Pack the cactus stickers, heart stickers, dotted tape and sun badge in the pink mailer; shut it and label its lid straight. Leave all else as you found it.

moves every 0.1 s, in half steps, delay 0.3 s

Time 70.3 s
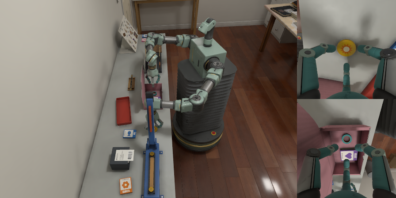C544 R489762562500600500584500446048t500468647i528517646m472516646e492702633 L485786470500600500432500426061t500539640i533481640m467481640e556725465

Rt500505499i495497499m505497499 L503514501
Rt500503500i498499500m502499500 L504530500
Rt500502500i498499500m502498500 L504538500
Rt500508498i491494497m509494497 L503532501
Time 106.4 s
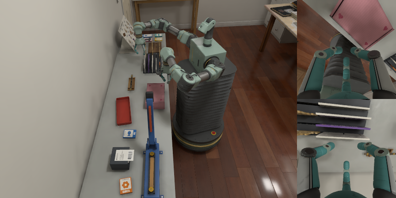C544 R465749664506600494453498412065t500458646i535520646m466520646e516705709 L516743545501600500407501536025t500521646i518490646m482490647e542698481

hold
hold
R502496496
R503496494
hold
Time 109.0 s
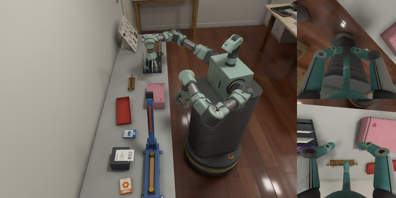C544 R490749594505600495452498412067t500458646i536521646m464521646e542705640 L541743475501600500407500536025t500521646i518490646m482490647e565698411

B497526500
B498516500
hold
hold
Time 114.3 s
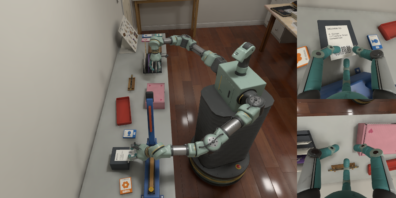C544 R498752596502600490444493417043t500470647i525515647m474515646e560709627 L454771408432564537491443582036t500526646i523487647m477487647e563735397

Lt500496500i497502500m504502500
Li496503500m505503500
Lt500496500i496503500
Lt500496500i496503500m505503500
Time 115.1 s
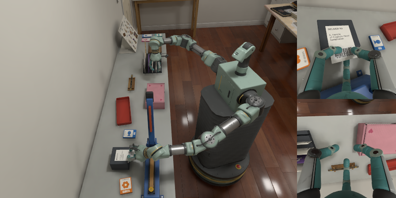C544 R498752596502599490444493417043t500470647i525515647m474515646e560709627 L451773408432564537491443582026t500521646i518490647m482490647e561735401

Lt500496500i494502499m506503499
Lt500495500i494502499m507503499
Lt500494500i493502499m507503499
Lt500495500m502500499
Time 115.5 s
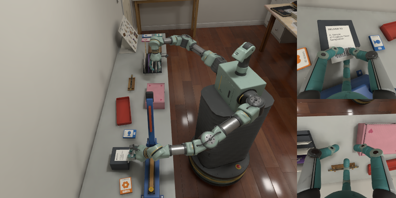C544 R498752596502599490444493417043t500470647i525515647m474515646e560709627 L451773408432564537491443582017t500517646i515492647m486492647e561735401

L504500502t500495500i493501499
Lt500495500i492501499
Lt500496500i492501499
Lt500499500i495499499m503501499
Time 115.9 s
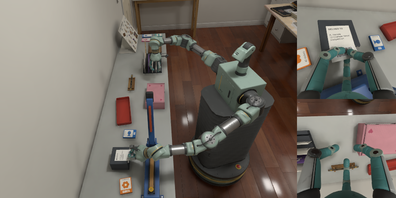C544 R498752596502599490444493417043t500470647i525515647m474515646e560709627 L452773408432564536491443582008t500510647i513495648m489495648e561735400

Lt500496497i491502495m508504496
Lt500493495i487504492m513507493
Lt500491494i484506490m515508491
Li485505492m513508492
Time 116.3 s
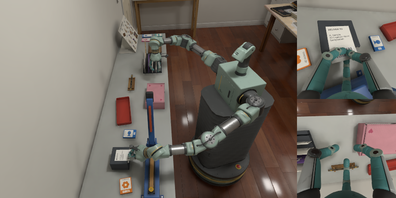C544 R498752596502599490444493417043t500470647i525515647m474515646e560709627 L451773408432564536491443582004t500506647i510497648m488493648e561735401

R498498492 L507498500
R479504464503500501500 L504480500
R456512428505500501500 L503458501
R442516404505500501500 L502438499
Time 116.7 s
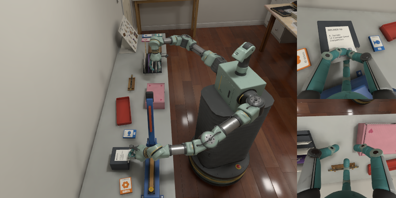C544 R498752596502599490444493417043t500470647i525515647m474515646e560709627 L451772408432564537491443582001t500505646i509498646m491494646e561735401

R438518397505500501500 L503428498t500495497i491504495m507505496
R439518399505500501500 L506416499m506504497
R437518400506500503500 L513406499
R436518398506500503500 L534404483497502499500
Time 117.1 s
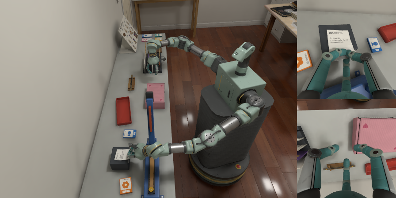C544 R492754588502600492444495417043t500470647i525515647m474515646e552708621 L451768409432564537491443582000t500505645i508497646m493495645e560731401

R436518398506500503500 L558412464493502500500
R436518398506500503500 L580424442488504500500
R442516404 L593434433486504499500
R462512434504500502500 L597438428486504499500t500494497i490504494m507505496
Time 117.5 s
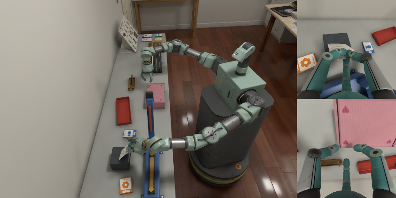C544 R479758568502600496444498417043t500470647i525515647m474515646e539708605 L452752408433564536491444582000t500505646i508497646m493495645e561723398

L598442430486504499500i490503495
L597442432486506499500t500493497i489504494
L599440436485506497500t500494497i491503495m506504496
L601438444483506498500
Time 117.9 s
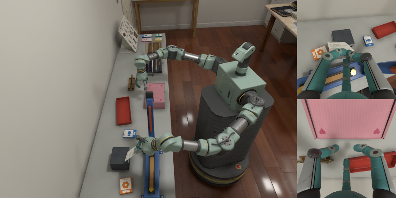C544 R468761552501600499444500417043t500470647i525515647m474515646e529709586 L465740398433567533492450586000t500505646i508497646m493495645e575717382

L603436459483506498500i490504494m507505496
R502498499 L601436495491508496500m506505496
L594438535499510491500m507505496
L576446576507510489500t500493496i489505493m508506495
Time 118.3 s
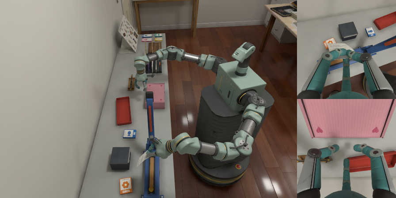C544 R467762550500600500444500417043t500470647i525515647m474515646e529709585 L482730385434570528494458591000t500505646i508497647m493495645e590712372

L559456602512510489500t500492496i487505493m509506495
L543464618515508489500t500493497i489505494m508506496
L535470625515508489500t500495497i491504495m506505496
L532472627513508490500
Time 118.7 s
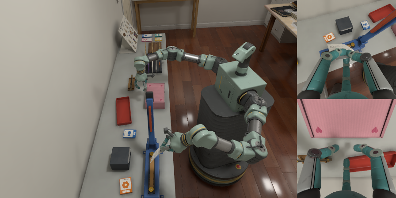C544 R467762550500600500444500417043t500470647i525515647m474515646e529709585 L502718387439574529498462593000t500505646i508497646m493495645e601707366

L534472626514508492500
L533470624516508491500
L533472624516508491500
L533472624515508489500
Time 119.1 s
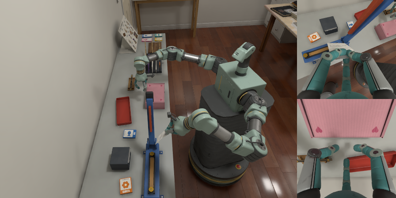C544 R467762550500600500444500417043t500470647i525515647m474515646e529709585 L509713409445575538500455589000t500505646i508497646m493495645e599704368

L533474624513508490500
L533472624514508492500
L533472624514508492500
L534472623514508492500
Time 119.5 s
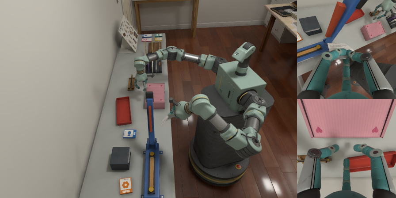C544 R467762550500600500444500417043t500470647i525515647m474515646e529709585 L515708432451574547501447585000t500505646i508497646m493495645e593702371

L534472623513508490500
L533474624516508491500
L529478626516508491500
L520490627516510491500
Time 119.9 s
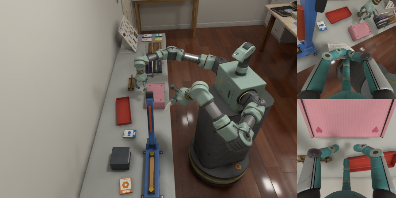C544 R467762550500600500444500417043t500470647i525515647m474515646e529709585 L520703454458572555502440580000t500505646i508497646m493495645e585698378

L511502627514508492500
L497518627509502495500
L485532622501494502500
L473548613495488507500
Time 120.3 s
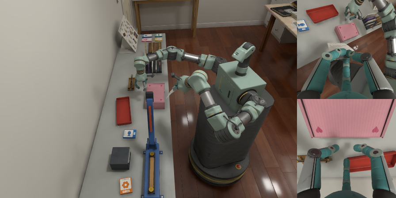C544 R467762550500600500444500417043t500470647i525515647m474515646e529709585 L526700478465569563502433574000t500505646i508497646m493495645e574696388

R504496500 L463560604493486511500t500494497i490504494m507505496
L453568594491484512500
L450574589491484512500t500493497i489505494m508505496
L445576585491484512500t500492496i488505493m509506494
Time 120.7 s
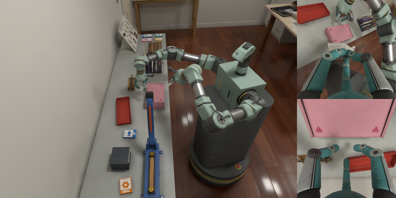C544 R467762550500600500444500417043t500470647i525515647m474515646e529709585 L523705500465568564500432573000t500505646i508497646m493495645e563695403

L447578584493486511500i487506493m510507494
L447578584492486509500
L448578586492484509500t500492495
L446576587490484510500i487506492
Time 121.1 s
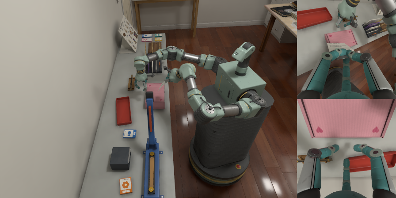C544 R467762550500600500444500417043t500470647i525515647m474515646e529709585 L515717516455569557498435576000t500505646i508497646m493495646e555697419

L446576587491484512500
L445576585491486512500
L448572578493486511500
L466548552495490507500
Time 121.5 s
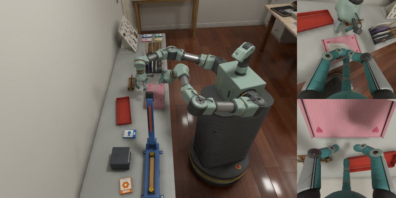C544 R467762550500600500444500417043t500470647i525515647m474515646e529709585 L503733533445569547493440580000t500505646i508497646m493495645e550701437

L485522522
hold
Lt500494497i491504495m506504496
hold
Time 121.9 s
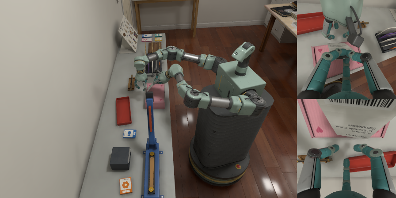C544 R467762550500600500444500417043t500470647i525515647m474515646e529709585 L493747548438568539490444582000t500505645i508497646m493495645e548708457

hold
hold
R503498501
hold
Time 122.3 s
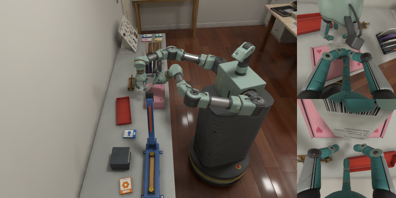C544 R467762550500600500444500417043t500470647i525515647m474515646e529709585 L492747548437567539490444582000t500505646i508497646m493495645e548708457

R504496500
R504496500
hold
hold
L508510502511492498500
